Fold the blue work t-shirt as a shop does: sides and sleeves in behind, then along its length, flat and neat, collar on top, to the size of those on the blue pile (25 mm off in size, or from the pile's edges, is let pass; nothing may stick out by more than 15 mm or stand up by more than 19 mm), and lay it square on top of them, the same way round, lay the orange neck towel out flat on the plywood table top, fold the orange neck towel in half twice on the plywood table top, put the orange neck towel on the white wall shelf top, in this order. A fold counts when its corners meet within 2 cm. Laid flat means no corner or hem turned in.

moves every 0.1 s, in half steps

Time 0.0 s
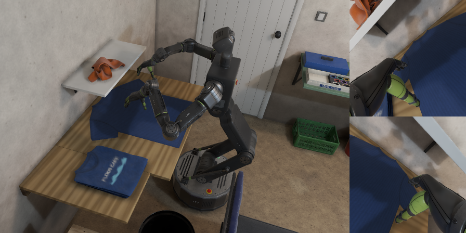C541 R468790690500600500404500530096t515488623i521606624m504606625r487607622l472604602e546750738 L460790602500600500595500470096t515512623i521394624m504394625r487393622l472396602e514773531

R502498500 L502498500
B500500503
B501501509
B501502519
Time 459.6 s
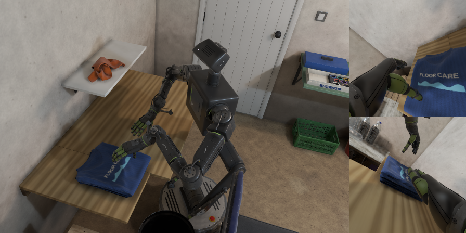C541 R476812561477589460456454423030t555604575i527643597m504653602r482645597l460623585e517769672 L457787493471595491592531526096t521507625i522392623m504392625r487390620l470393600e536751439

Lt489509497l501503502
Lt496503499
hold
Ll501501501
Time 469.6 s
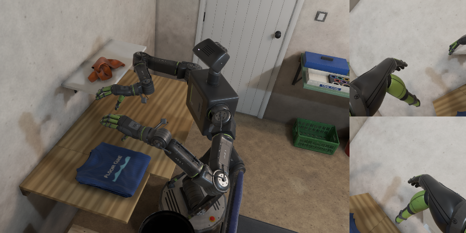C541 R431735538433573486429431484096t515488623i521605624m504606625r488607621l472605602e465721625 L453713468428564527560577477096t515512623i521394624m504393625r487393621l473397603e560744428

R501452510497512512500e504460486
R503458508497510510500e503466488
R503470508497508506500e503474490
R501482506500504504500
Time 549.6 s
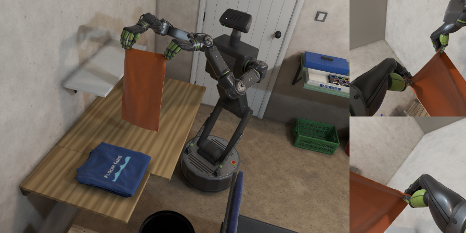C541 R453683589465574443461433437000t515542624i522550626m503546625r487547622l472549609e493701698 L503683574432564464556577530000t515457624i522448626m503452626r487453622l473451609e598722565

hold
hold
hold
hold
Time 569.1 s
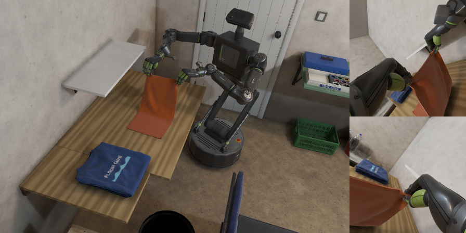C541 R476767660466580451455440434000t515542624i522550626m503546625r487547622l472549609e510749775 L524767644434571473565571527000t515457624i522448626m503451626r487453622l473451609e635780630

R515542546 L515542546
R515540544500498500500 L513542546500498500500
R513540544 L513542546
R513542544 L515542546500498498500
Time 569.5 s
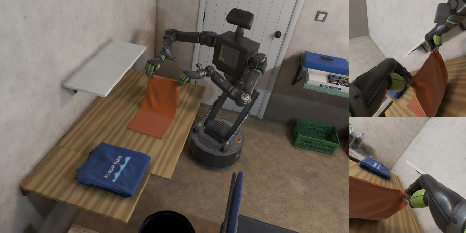C541 R478776669466580450455440434000t515542624i522550626m503546625r487547622l472549609e511754786 L527777654435571473565571528000t515457624i522448626m503451626r487453622l473451609e635788634

R515542544e509512545 L515542544
R515542544 L513542544500498500500
R513542544500498500500 L513542544e497530524
R513544544 L513542544500498500500e499530524
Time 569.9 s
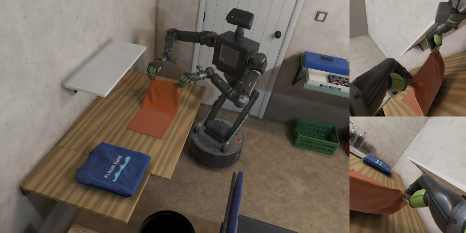C541 R481786679467580450455440434000t515542624i522550626m503546625r487547622l472549609e513757795 L529786663435571472565571529000t515457624i522448626m503452626r487453622l473451609e635795640

R514544542 L514544542e499530526
R514542542500498502500 L513544544500498500500e501532528
R514544542500496502500 L516544542e503532528
R514544542 L516544542500498500500e503530530
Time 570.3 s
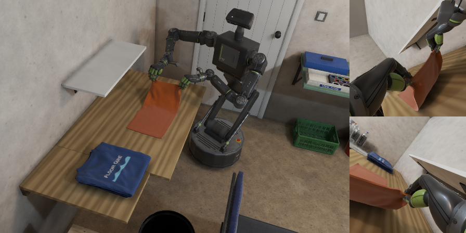C541 R483797688467579449457439433000t515542624i522550626m503546625r487547622l472549609e517760804 L532797673436571471564571530000t515457624i522448626m503452626r487453622l473451609e635802645

R514544542500496500500 L514546542498498502500e503530530
R514546540 L512546540e503528530
R514548540500498502500 L514546542500498500500e504528533
R512544540500496502500 L514546540e504526533
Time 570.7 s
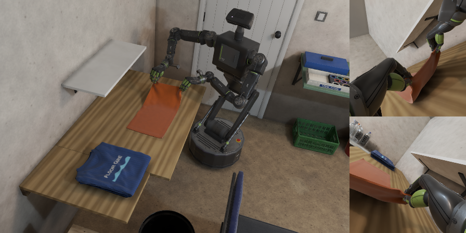C541 R486807697467579448458439433000t515542624i522550626m503546625r487547622l472549609e520762811 L534807681436570469563571530000t515457624i522448626m503452626r487453622l473451609e636809652

R514544540 L514548540500498500500e504526533
R512544538498498500500 L512546538500498502500e504524533
R514544536498496502500 L512542536e505520531
R510540533 L512540534500498500500e503518528
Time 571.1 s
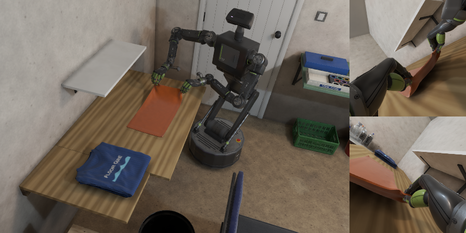C541 R488817705468578447460438433000t515542624i522550626m503546625r487547622l472549609e524764816 L536817689436570468562572531000t515457624i522448626m503452626r487453622l473451609e638814659

R511536529500498502500 L511538531
R509532525500498500500 L509532525500498500500
R508528521500496500500 L510528523
R508522519 L508524521
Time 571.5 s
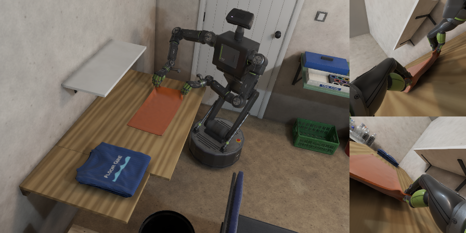C541 R489825710469578446461438432000t515542624i522550626m503546625r487547622l472549609e525764818 L538825695436570468562572532000t515457624i522448626m503452626r487453622l473451609e639817664

R506520517 L506520517
R506516515 L507516513500498502500
R507512511 L505514511
R504504504498498502500 L503506506
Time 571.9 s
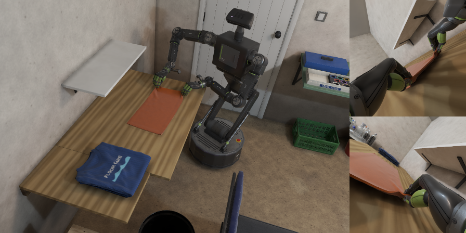C541 R490828713469578446461438432000t515542624i522550626m503546625r487547622l472549609e526765819 L538828698436569467561572532000t515457624i522448626m503452626r487453622l473451609e640819667

R502500500
R502498498500500500500 L502498500
hold
hold
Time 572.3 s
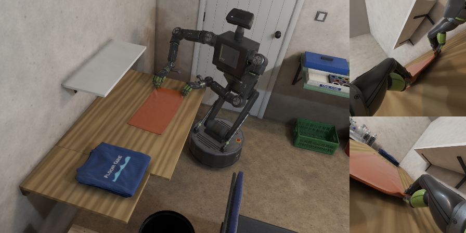C541 R490828713469578445461437433000t515542624i522550626m503546625r487547622l472549609e526765819 L538829698436569467561572532000t515457624i522448626m503452626r487453622l473451609e640819667

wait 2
L502498498
hold
L500498498
hold
L502498500
hold
Rt505538477i497477488m502492495r500502500l500502500 L502498500t506463478i496525488m502511494r500497500l499498500
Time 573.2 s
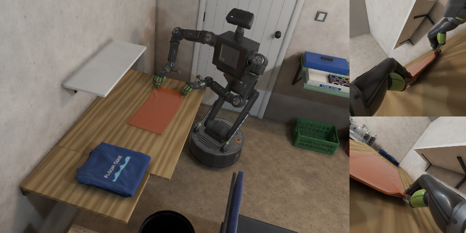C541 R490828713469578445461437433000t515542624i522550626m503546625r487547622l472549609e526765819 L538829698436569467561572532000t515457624i522448626m503452625r487453622l473451609e640819667

R500496498t502517491i499494496m501505499r499512501l498510501 L500496498t503484492i499506497m501497498r499488501l498491501
R500494496t500490500i500515501m500519502r499521500l499523501 L498494498t501511500i499488500m501484500r498477502l499480501
R501492494t500480500i499519500m501523501l501522500 L498492498t500521501i499482499m501479501r500479500l500478500
R500492496t499476501i498519499m501521501r501509499 L500492498t500524501i498482498m502482500r501490499l501485499
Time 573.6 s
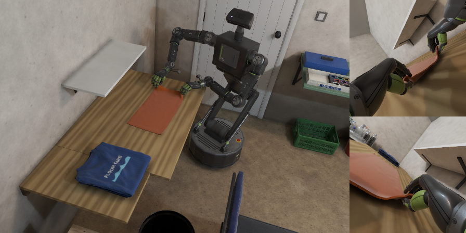C541 R490828712469578445462437432020t515531624i521566626m503565626r486566622l472570610e526765818 L538828697436569467561572532019t515469624i522434626m503435625r486432623l471430610e639819667

Rt499485501i499511499m501512500r501507499 Lt500516501i498485498m502484500r501494498l501493499
R504494502t500495500i500503499m501504500r501505500l500502499 L506494501t500505500i499491498m502489499
R507492507 L511494505i499495499r500497500e498498498
R511492513t500501500 L515494508t500498500i499499500
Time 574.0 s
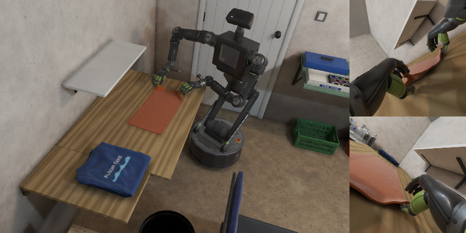C541 R490827714469578445462437432036t515521624i521572625m504572625r488571622l472574609e526764819 L539827698436569467561572532041t515479624i521422624m505423624r487428621l472426609e639819667

R512494515t500501500 L519494508t500499500i499502500m500499500
R514494518 L521494508i500504500m500501501
R514492520 L523492511i500505500m500502501
R516490522 L527490513i500505501m500503501
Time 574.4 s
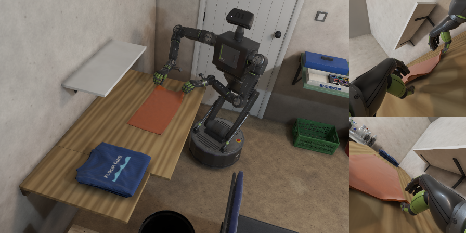C541 R493826718469578445461437433035t515522624i521572625m504572625r488572622l472574609e527761822 L543826700436569467561572532038t515478624i520426624m505424625r487428622l472426609e641819667

R515488524 L527488513i500504501m499504500
R516482522 L525484511m499504500
R514478520 L523480511
R511480513 L517482508
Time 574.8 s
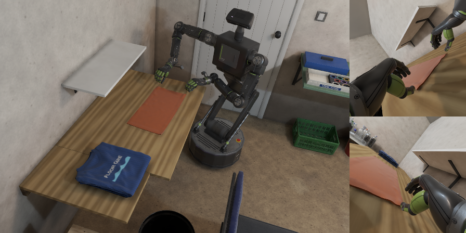C541 R496822723469578445461437433035t515522624i521572625m504572625r488572622l472574609e529755825 L548822703436569467562572532034t515478624i520429625m504428625r487428622l472426609e643821668

L510490503
R502496500
L500498498
Le492496497
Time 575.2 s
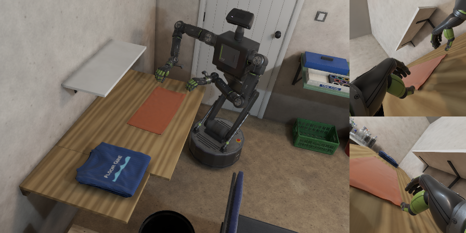C541 R496822723469578445461437433035t515522624i521572625m504572625r488572622l472574609e530754825 L549822703436569467562572532034t515478624i520429625m504429625r487428622l472426609e644821668

hold
hold
hold
L502498500
R500498498
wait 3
R502494498 L502494498
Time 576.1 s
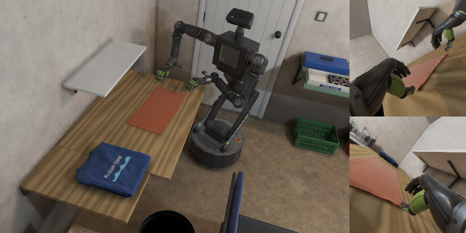C541 R496822723469578445461437432035t515522624i521572625m504572625r488572622l472574609e530754825 L549822703436569467561572532034t515478624i520429625m504429625r487428622l472426609e643820668

R502482498e500484500 L502482498e498484502
R502466500e500466500 L502466498e498466502
R502452500e500454500 L500452500e498456502
R502444498e502450502 L502446500e496456504
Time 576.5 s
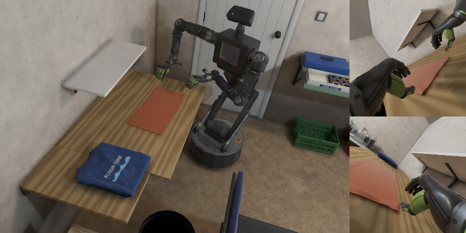C541 R496815723469578445461437433035t515522624i521572625m504572625r488572622l472574609e530748826 L549815703436569467561572532034t515478624i520429625m504429625r487428622l472426609e643814668

R502448498e502454502 L502450500e496458502
R502456498e500460500 L502456498e498460502
R502460498e500462500 L502462498e500460502
R502462500e498462498 L502462498e500460502
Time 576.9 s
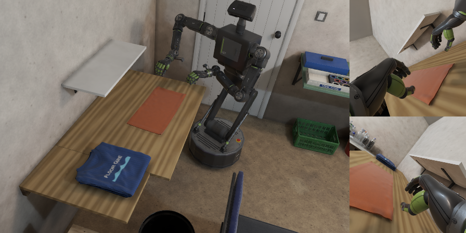C541 R496805723469578445461437432035t515522624i521572625m504572625r488572622l472574609e530738826 L549805703436569467562572532034t515478624i520429625m504429625r487428622l472426609e643805668

R502470500e496468496 L502472498e502460500
R502486498 L502486498e502476500
L502496500
hold
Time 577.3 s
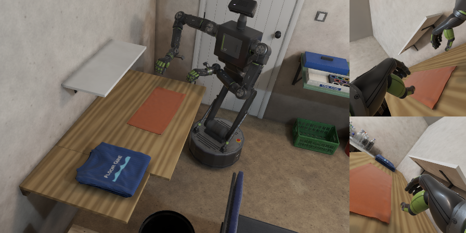C541 R495802723469578445461437432035t515522624i521572625m504572625r488572622l472574609e530734825 L549802703436569467562572532034t515478624i520429625m504429625r487428622l472426609e643800668

hold
hold
hold
B501503496
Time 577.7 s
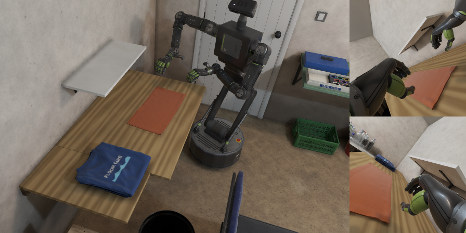C541 R496802723469578445461437432035t515522624i521572625m504572625r488572622l472574609e530734825 L549802703436569467562572532034t515478624i520429625m504429625r487428622l472426609e643800668

B503509488
B505515479
B508522471
B510528463
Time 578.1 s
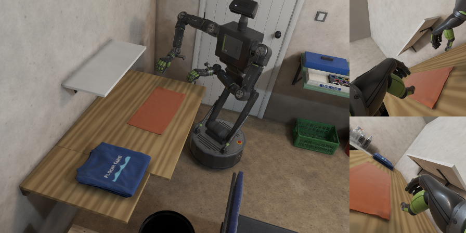C541 R497802726466578447458437435035t515522624i521572625m504572625r488572622l472574609e537734825 L549802703434569471563572528034t515478624i520429625m504429625r487428622l472426609e642800661

B512533455
B514537448
B516542441
B518547436
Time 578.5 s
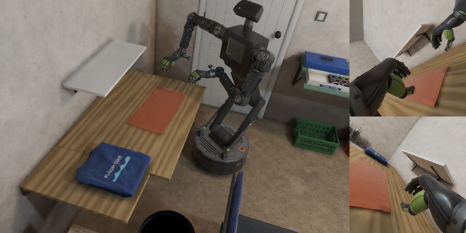C541 R503802731458578453448437442035t515522624i521572625m504572625r488572622l472574609e558734824 L551802700430569481567572518034t515478624i520429625m504429625r487428622l472426609e636800646

B520551430
B522553426
B523555423
B523558420
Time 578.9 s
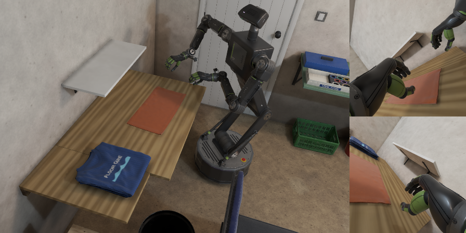C541 R514802737449578463437437455035t515522624i521572625m504572625r488572622l472574609e587734816 L553802697428569497569572503034t515478624i520429625m504429625r487428622l472426609e624800625

B524559418
B524559418
B524559417
B524558419
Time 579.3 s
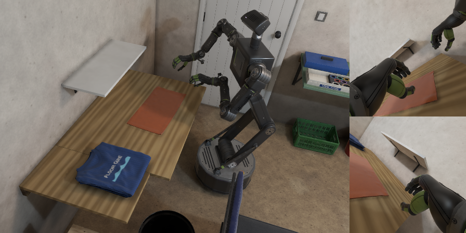C541 R526802741441578477428437472035t515522624i521572625m504572625r488572622l472574609e617734800 L555802692429569515568572486034t515478624i520429625m504429625r487428622l472426609e606800606

B524557420
B522555424
B521553427
B519549432
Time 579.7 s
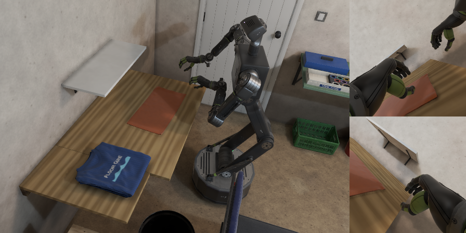C541 R538802742438578491423437489035t515522624i521572625m504572625r488572622l472574609e640734778 L555802688435569531563572471034t515478624i520429625m504429625r487428622l472426609e584800592

B518545437
B516541443
B514536450
B511531457
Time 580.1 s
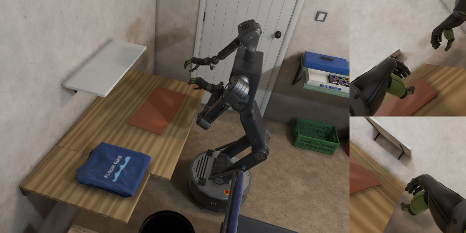C541 R547802742437578502422437503035t515522624i521572625m504572625r488572622l472574609e654734759 L554802685441569542557572460034t515478624i520429625m504429625r487428622l472426609e566800586

B509525465
B507520474
B505514482
B502507490
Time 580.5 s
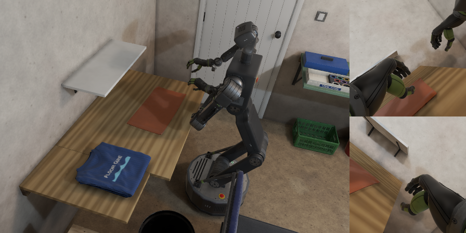C541 R551802740438578508423437510035t515522624i521572625m504572625r488572622l472574609e659734748 L553802684445569546553572456034t515478624i520429625m504429625r487428622l472426609e557800583

hold
hold
hold
hold
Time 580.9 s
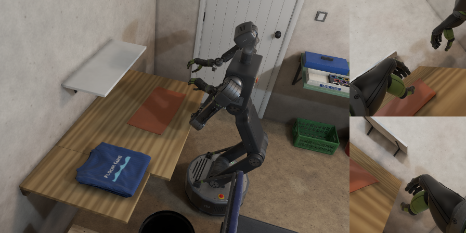C541 R552802741438578508423437510035t515522624i521572625m504572625r488572622l472574609e660734748 L554802684445569547553572455034t515478624i520429625m504429625r487428622l472426609e557800583

R499496494
hold
hold
hold
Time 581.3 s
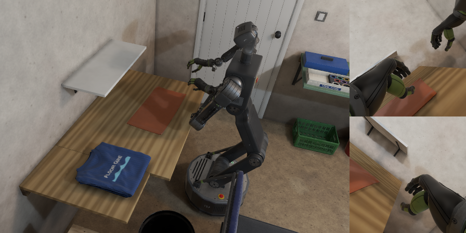C541 R552802740438578508423437510035t515522624i521572625m504572625r488572622l472574609e660734748 L553802684445569547553572455034t515478624i520429625m504429625r487428622l472426609e557800583

R499496494t500503500i500497500m500497500r500497500l500497500 L495496487t500497500i501503500m500503500r500503500l500503500
R497494488500500498500t501510498m500497499 L487494474498498498500t501491498i500504499m500502499
R494492483500502496500t500503500m500497500 L480492464496496496500t500497500i500503500m500503500
R492492481498502496500t501512497i500495499m500497499 L477490457497496494500t501488497i500505499m500503499
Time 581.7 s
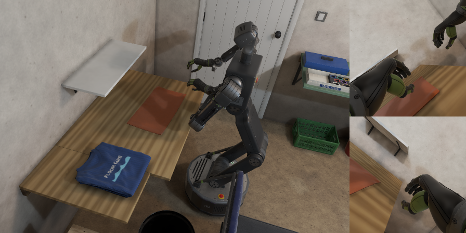C541 R551801739439579508422438510026t516528623i521569625m504569625r488569622l472571609e659734748 L551801679446571545555571455026t516472623i521432625m504431625r487431622l472429609e555800579

R488492479499502494500t499497501i500501500m500501500 L473488451497496494500t499503501i500498501m500499501e480492464
R488492479499504494500t500509498i500495499m500498499 L468488446495496493500t500492498i500504499m500502499e476488459
R486492476499504494500t499494502i500501501m499501501 L462488442495496491500t499506502i500498501m500499501e477486451
R483490474499504492500t500495501i500501501 L457488435493494489500e476484445
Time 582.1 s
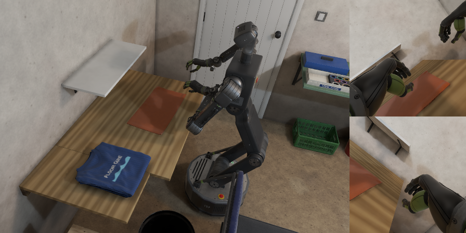C541 R549800735443581508420442513019t515532623i521566624m504567625r488569622l472571609e658736748 L544799668449575541560566454020t515468623i521434625m504433625r487431622l472429609e551798569

R479490472499502490500m500501501 L451488430493494489500e475478439
R477492471499502490500 L446490428493492491500t500503500e473472435
R473492471499504490500 L444490427493492489500e473466433
R473494473499504490500 L441490431491492489500e475462435
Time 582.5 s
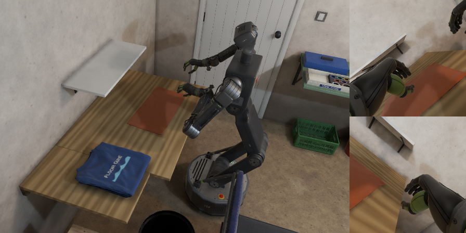C541 R543799729449586509416448515028t515525624i521568625m504569625r488569622l472571609e654740749 L533797653453581534567558454028t515475624i521432626m504431626r487431622l472429609e545792555

R471494473499504490500 L441492433491494489500e479460435
R471496475499504490500 L442494437493494489500e481456438
R471496475499504490500 L440494439493492489500e482454442
R470496479499504490500 L440494443493492489500e484452446
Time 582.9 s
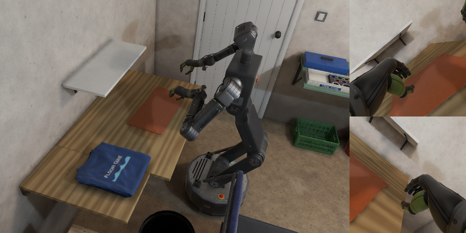C541 R537798724456589509413455518028t515525624i521568625m504569625r488569622l472571609e646746750 L520796639459587527574549455028t515475624i521432626m504431626r487431622l472429609e540782541

R468496478497504490500 L440496445491492487500
R468496478497504492500 L441496449491494487500
R466496480499504492500 L441496453493494489500
R470496483499504492500 L444498458493494491500
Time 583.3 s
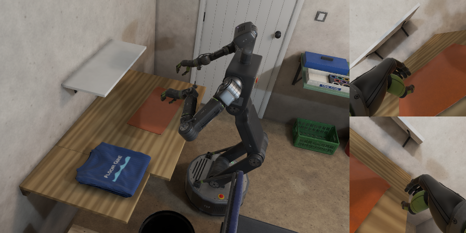C541 R530798720463592508410462521028t515525624i521568625m504569625r488569622l472571609e636751750 L507796629466592520580539456028t515475624i521432626m504431626r487431622l472429609e538772531

R481496488499502494500 L465498474497496494500
L489498491498498498500
L502496498
hold
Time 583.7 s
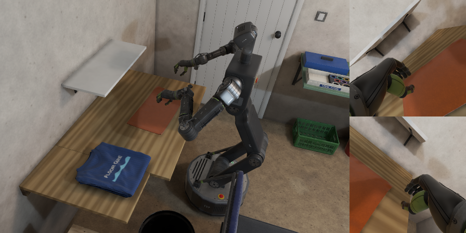C541 R527798718466594508409465522028t515525624i521568625m504569625r488569622l472571609e632752749 L502796625468593517582536456028t515475624i521432626m504431626r487431622l472429609e537769529

hold
hold
hold
R502498500 L502500498
hold
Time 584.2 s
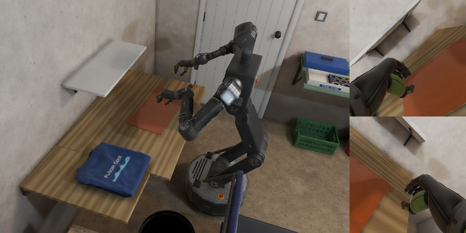C541 R527798718465593508409464522028t515525624i521568625m504569625r488569622l472571609e632752749 L502796625468593517582536456028t515475624i521432626m504431626r487431622l472429609e537770529

hold
hold
R487498493500502496500 L475500485498498496500
R469500487499504490500 L449502470495494489500
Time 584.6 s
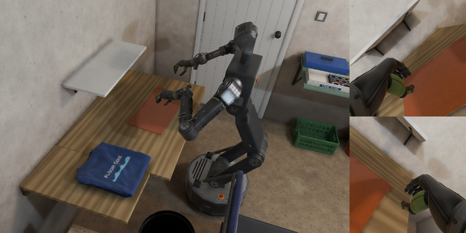C541 R526798718467594508409466523028t515525624i521568625m504569625r488569622l472571609e631752749 L499796623470594516584534457028t515475624i521432626m504431626r487431622l472429609e537769529

R459506485497504488500 L433506465493494487500e490466485
R457510487495506487500 L431510466493494487500e489470489
R455514489495506487500 L433516471495494487500
R453518491495504487500e437508483 L433522472495494489500
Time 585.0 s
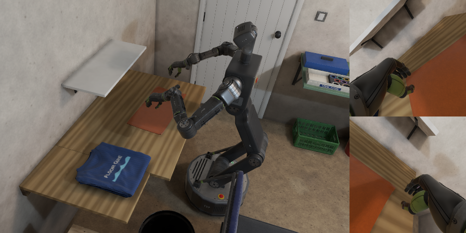C541 R516802715477597506407477528028t515525624i521568625m504569625r488569622l472571609e618755747 L484800617479597510588523460028t515475624i521432626m504431626r487431622l472429609e535763527

R453522493497504488500e436504481 L432526476495496489500
R450524495497506488500 L432530480495496487500
R452526497497506490500 L435532483495494489500
R456526497497504490500 L439532487495494491500
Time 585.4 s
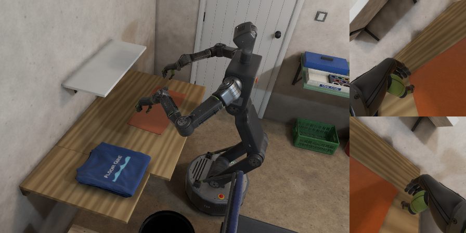C541 R505808714487599504406486532028t515525624i521568625m504569625r488569622l472571609e605757742 L469807613488599506592514462028t515475624i521432626m504431626r487431622l472429609e532762530

R460524498497504492500 L447528490497496492500
R464520500497504492500 L453524493497496494500
R470518501499502494500 L460520496496496496500
R474516501498502496500 L466518496496498496500
